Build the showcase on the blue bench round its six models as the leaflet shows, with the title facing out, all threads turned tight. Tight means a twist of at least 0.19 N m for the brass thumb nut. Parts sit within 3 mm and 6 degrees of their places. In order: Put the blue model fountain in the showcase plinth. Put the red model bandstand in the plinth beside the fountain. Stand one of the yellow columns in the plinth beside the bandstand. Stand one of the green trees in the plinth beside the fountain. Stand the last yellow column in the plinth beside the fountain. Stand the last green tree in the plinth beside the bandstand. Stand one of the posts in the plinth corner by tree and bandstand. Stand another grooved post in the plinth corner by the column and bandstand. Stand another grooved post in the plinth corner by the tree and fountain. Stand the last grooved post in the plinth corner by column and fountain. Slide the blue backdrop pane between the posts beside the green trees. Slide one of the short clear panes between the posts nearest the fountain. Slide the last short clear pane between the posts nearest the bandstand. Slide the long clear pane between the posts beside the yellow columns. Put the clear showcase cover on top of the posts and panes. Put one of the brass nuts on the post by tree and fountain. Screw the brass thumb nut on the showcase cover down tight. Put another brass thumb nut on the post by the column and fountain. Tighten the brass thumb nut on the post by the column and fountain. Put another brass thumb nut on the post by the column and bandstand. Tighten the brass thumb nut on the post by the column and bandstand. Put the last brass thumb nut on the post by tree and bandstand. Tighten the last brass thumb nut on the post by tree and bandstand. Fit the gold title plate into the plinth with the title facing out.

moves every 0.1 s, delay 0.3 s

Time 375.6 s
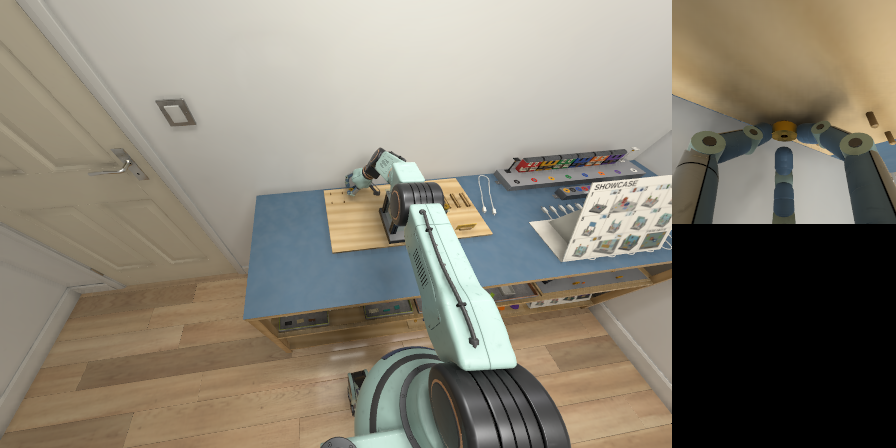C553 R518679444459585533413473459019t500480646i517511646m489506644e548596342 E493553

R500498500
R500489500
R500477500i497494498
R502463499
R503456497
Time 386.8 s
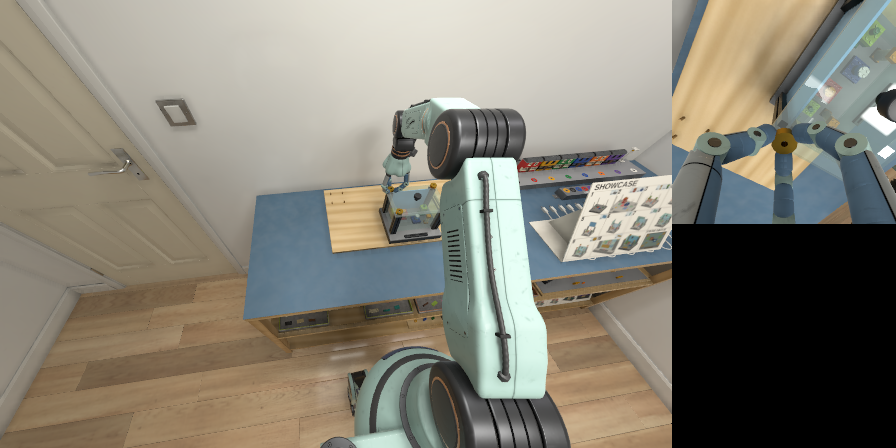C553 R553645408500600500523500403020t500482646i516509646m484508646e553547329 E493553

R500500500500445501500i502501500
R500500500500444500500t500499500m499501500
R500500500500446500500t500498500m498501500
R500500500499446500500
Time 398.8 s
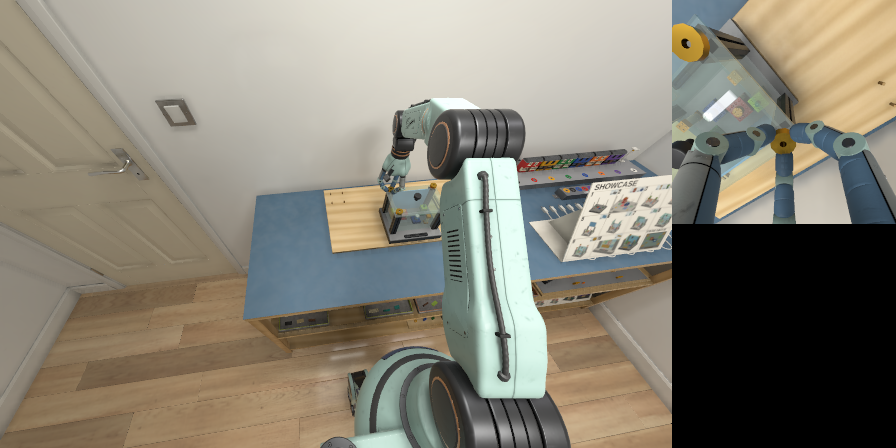C553 R553645408500600500472500596018t500482646i514507646m485509646e552548329 E493553

R501499499500557500500
R501499499500558500500
R500499499500556499500m515488491
R500499499500558499500
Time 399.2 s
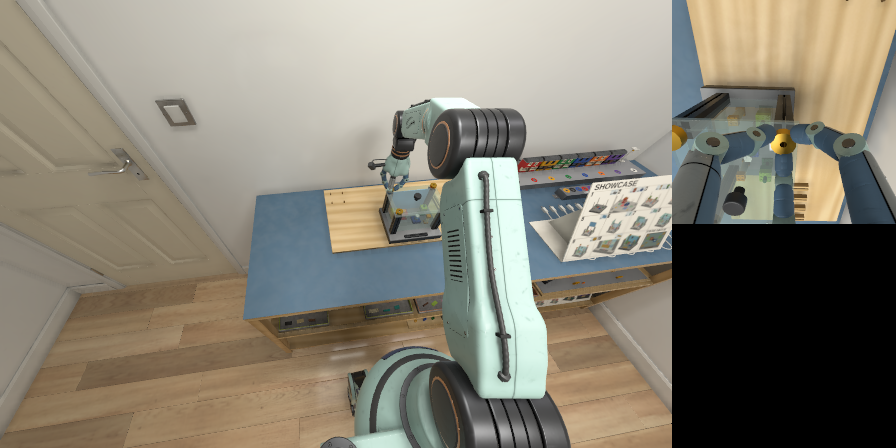C553 R553645408500600500555500583018t500483646i514507646m484509646e553547329 E493553

R500500499500558500500
R500499499500558500500
R500499499500556500500
R500500499500557500500
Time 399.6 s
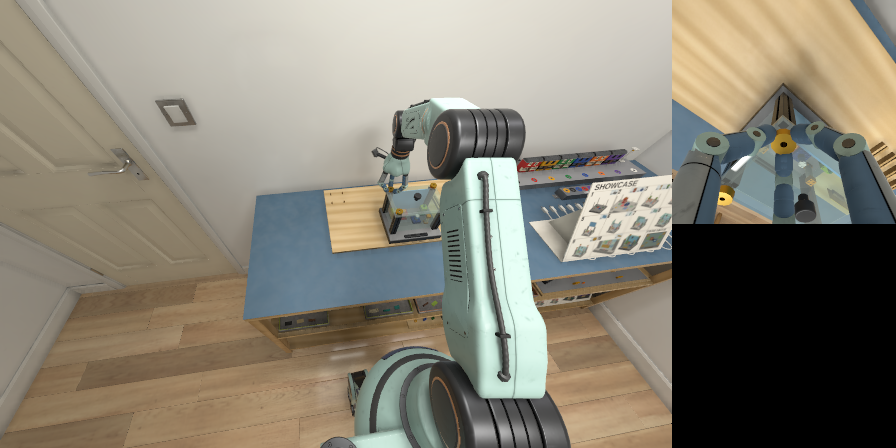C553 R553645408500600500599500512018t500483645i514508646m484509646e553548329 E493553

R499499499500558499500
R499499499500557499500
R499499499500553500500
R499499499500534500500
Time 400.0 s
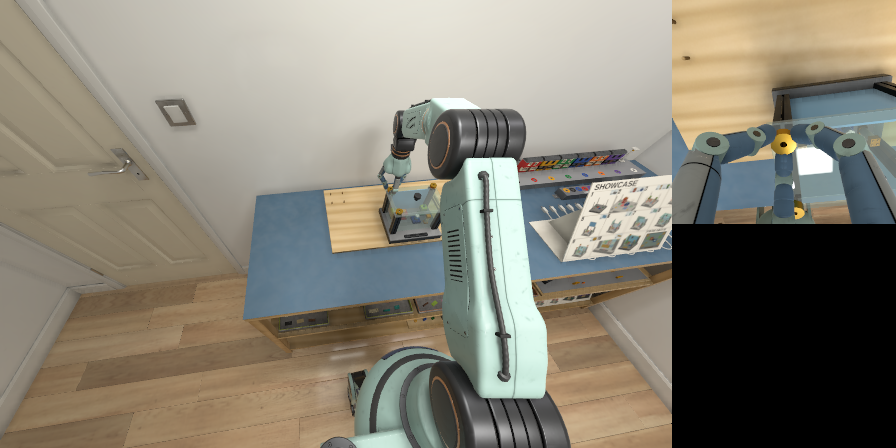C553 R553645408500600500574500433018t500483646i514507646m484509646e552548329 E493553

hold
hold
hold
R498499499500498500500t500506498i491497496m508493496
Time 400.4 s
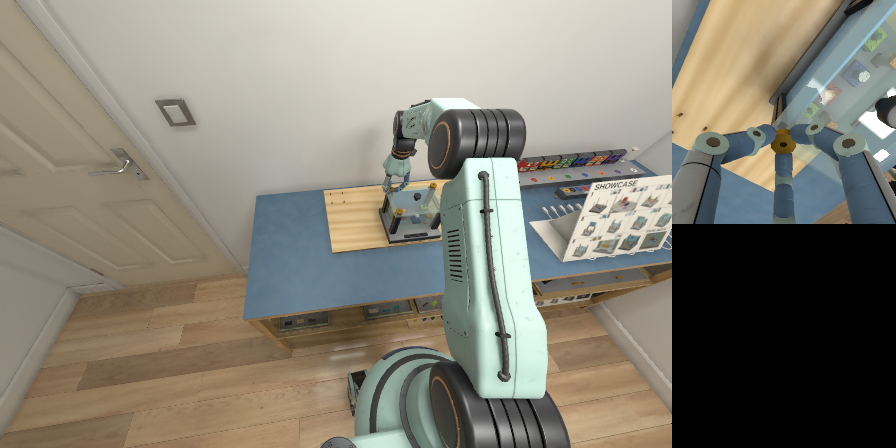C553 R554645408500600500521500402018t500483646i514507646m484509646e552548329 E493553

R498499499500493500500t500501500i499500500m501500500
R499499500500474500500t500498500i502501500m498501500
R499500500500455501500t500497500i502501500m497502500
R499500499500446501500t500498499
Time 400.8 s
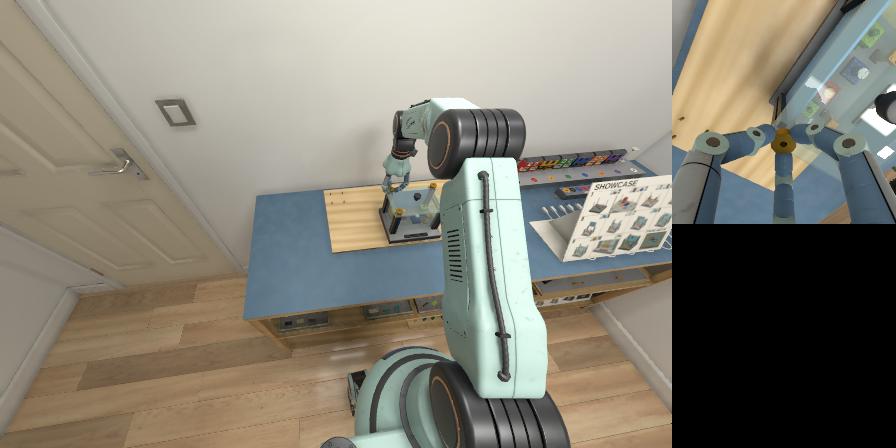C553 R553645408500600500525500403020t500482646i515508646m484509646e552547329 E493553

R500500500500444500500t500499500
R500500500500445500500i500499499
R500500500500445500500
R500500500500445500500i502501500
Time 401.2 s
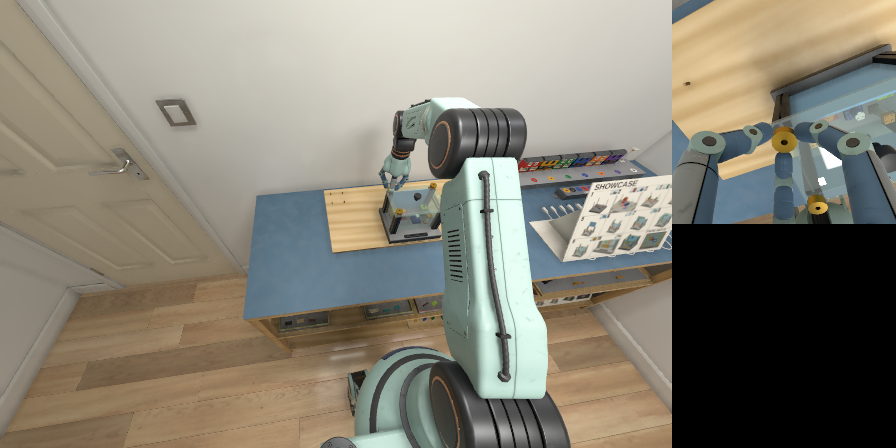C553 R553645408500600500584500446026t500479646i517510647m481511646e552547329 E493553

R500500500499445500500i502501500
R500500500499445501500
R500500500500444501500t500499500i501501500
R500500500500444500500t500498500
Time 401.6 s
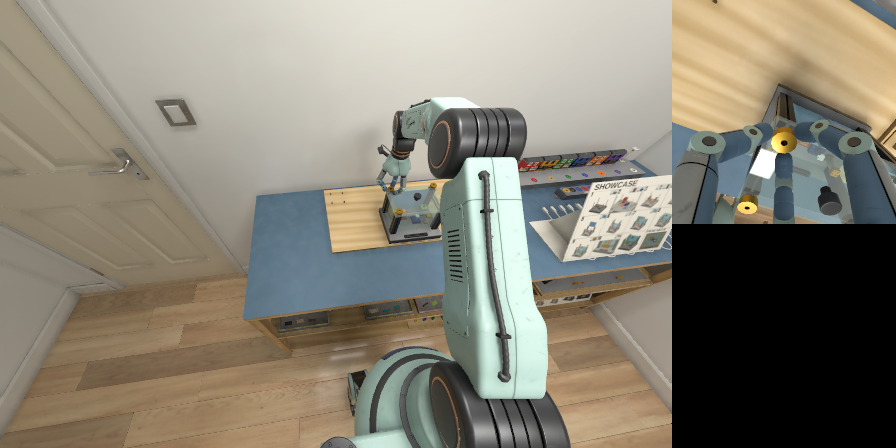C553 R553645408500600500597500524027t500479646i519510646m481511646e552547329 E493553

R500500500500446500500m499501500
R500500500500446500500
R500500500499445500500
R500500500499445500500
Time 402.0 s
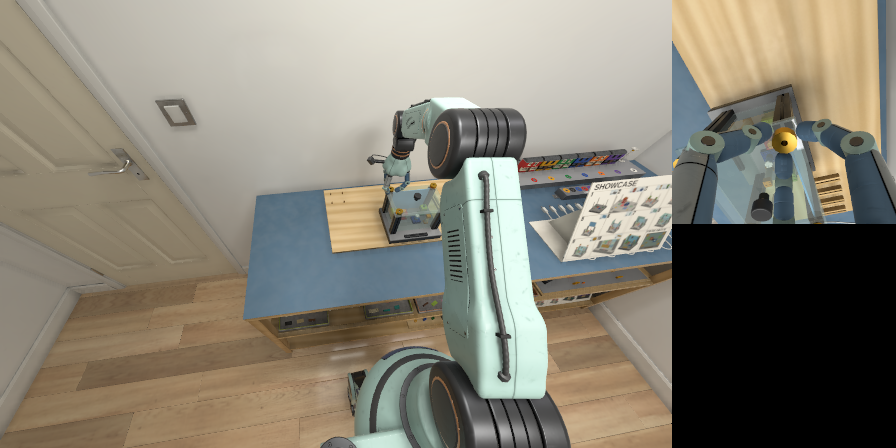C553 R553645408500600500547500588028t500478646i519511646m481511646e552547329 E493553

R500500501500445501500
R500500500500445501500
R500500500500446500500
R500500500500445500500
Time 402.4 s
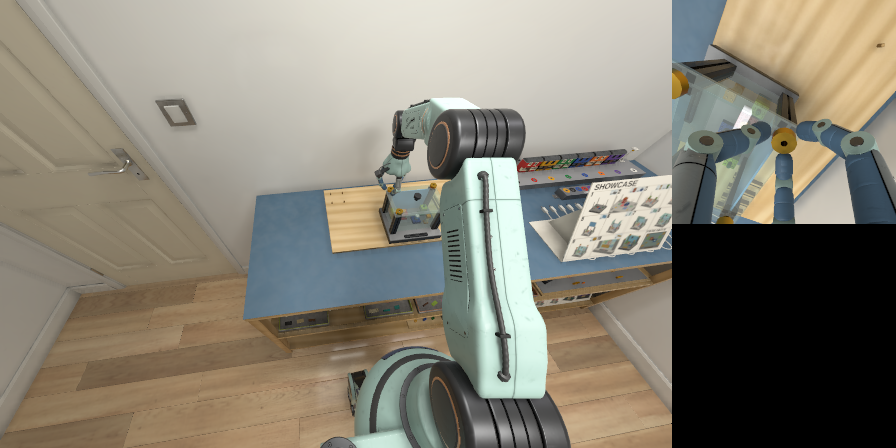C553 R553645408500600500466500594029t500477646i519511646m480512646e553548329 E493553

R500500500500445500500
R500500500500445500500
R500500500500446500500
R500500500500446500500
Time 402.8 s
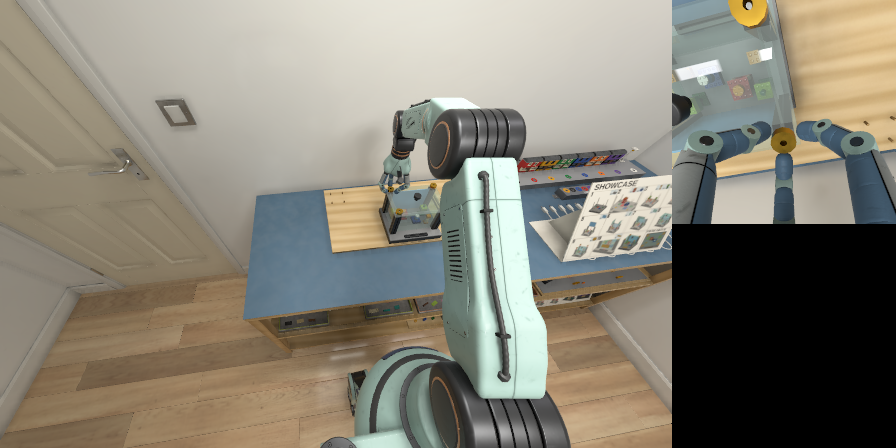C553 R553645408500600500408500538029t500477646i519511646m480512646e553547329 E493553

R500500500499446500500
R500500500499445500500
R500500500500445500500
R500500500500445501500
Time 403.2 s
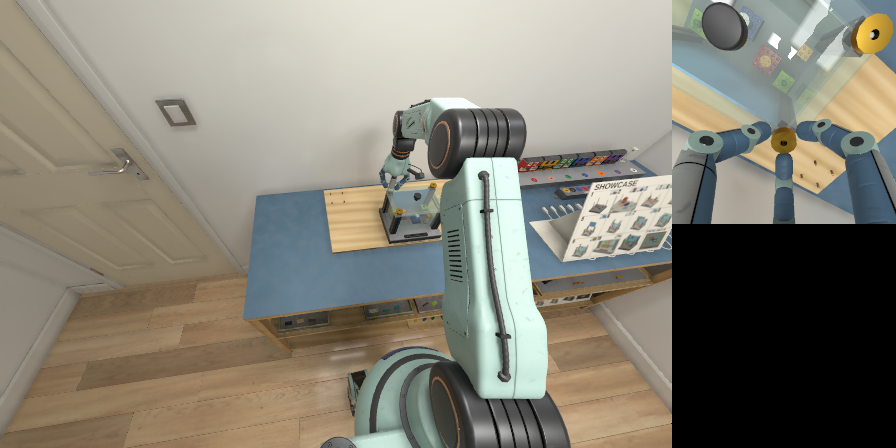C553 R553645408500600500409500458029t500477646i519511646m480512646e552548329 E493553

R500500500500449501500
R500500500500467500500
hold
hold
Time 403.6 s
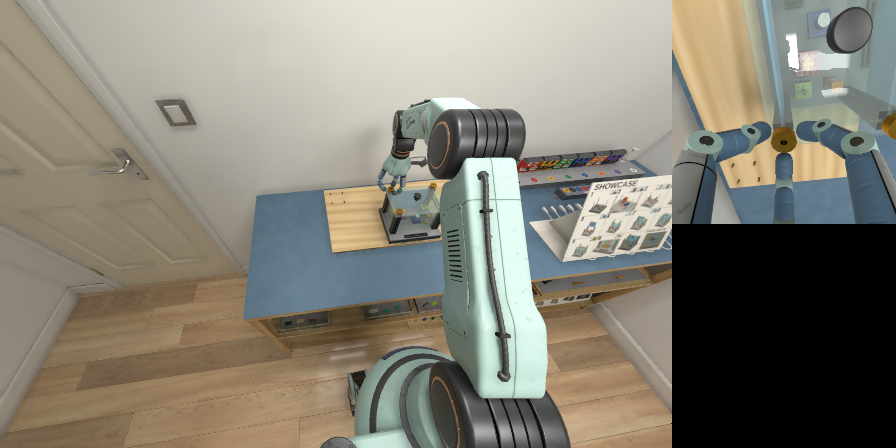C553 R553645408500600500468500405030t500477646i519511646m480512646e553548329 E493553

hold
R500501500500501500500t500504500i496498500m504498500
R500501500500502500500
R500500500500505500500i496498500
R500500500500507500500t500504500i496498500m504498500
